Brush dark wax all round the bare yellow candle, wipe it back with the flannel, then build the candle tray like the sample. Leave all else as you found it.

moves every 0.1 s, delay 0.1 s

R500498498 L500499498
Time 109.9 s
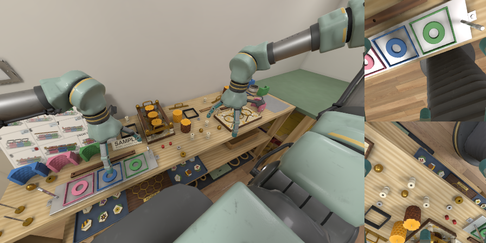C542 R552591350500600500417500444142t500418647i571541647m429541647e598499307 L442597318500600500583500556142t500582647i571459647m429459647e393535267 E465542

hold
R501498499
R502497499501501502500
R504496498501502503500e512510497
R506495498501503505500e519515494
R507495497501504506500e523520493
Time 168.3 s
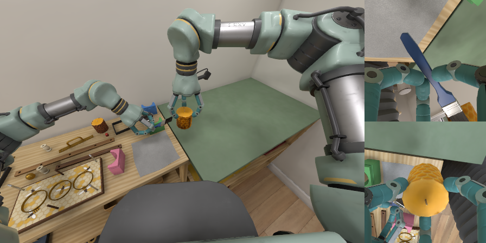C545 R505577337500600500509500400056t500466646i530518647m465520646e573518317 L469605340558581503507491599007t500518633i508494631m497494632e381564293 E496545

L509476497
L512471497
L512475497
L513483497
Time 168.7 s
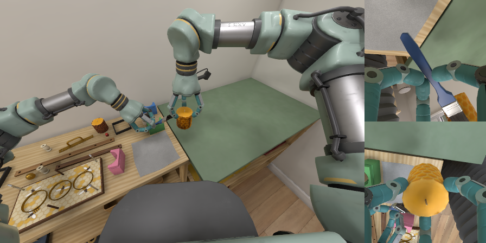C545 R505577337500600500509500400056t500466646i530518647m465520646e573518317 L471599339558581503507491599007t500518633i508494631m497494632e382561294 E496545

L512492497
L509502498
Rt501515495i480488491m521490494 L505511499
L502528499
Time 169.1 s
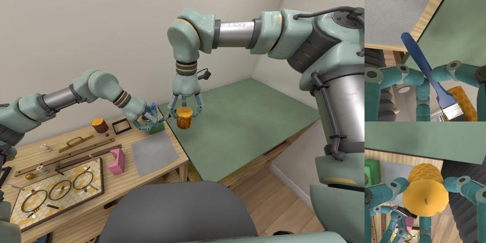C545 R505577337500600500509500400056t500466646i530518647m465520646e573518317 L475598339558581503507491599007t500518633i508494631m497494632e384560297 E496545

L500543499e500520498
L500547499e501523498
R501498499500499500500 L498541500
R501498499500493500500 L493523500
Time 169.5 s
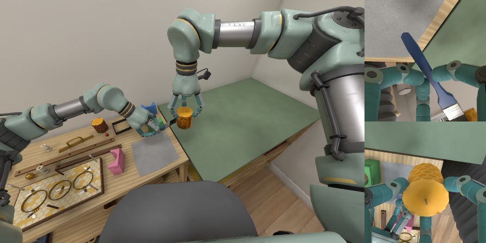C545 R505577337500600500509500400056t500466646i530518646m466520646e573518317 L475610339559581503507491599007t500518633i508494631m497494632e384565296 E496545

R501498499500485500500 L487505500
R501499499500471500500 L488479500
R501498498500459500500t501515495i478489491m520489493 L493459499
R501498498500458500500 L503448498
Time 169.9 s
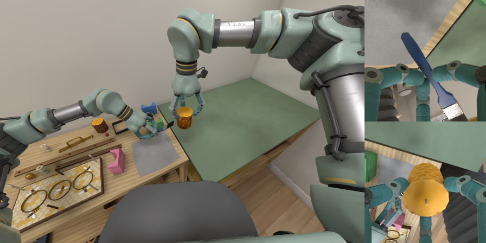C545 R505577338500600500536500407056t500466646i530518646m465520646e573517317 L471609340559581503507491599007t500518633i508494631m497494632e382565294 E496545

R501498498500465500500 L510451496
R501499499500479500500 L515465496
L516482497
L511498498
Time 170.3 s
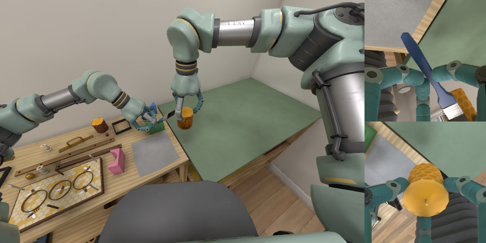C545 R505577337500600500562499422056t500466646i530518646m465520646e572516317 L474597339558581503507491599007t500518633i508494631m497494632e383559296 E496545

R501498499 L506511498
L502528498
L500543498
L499547498
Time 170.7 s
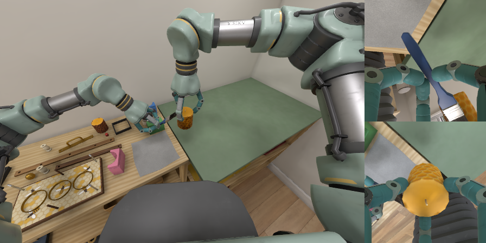C545 R505577338500600500563499422056t500466646i530518646m465520646e572516317 L476602339558581503507491599007t500518633i508494631m497494632e384561297 E496545

R501498499500498500500 L498541499
R501498499500491500500 L492523500
R501499499500481500500 L487506501
R501499498500463500500 L487484501
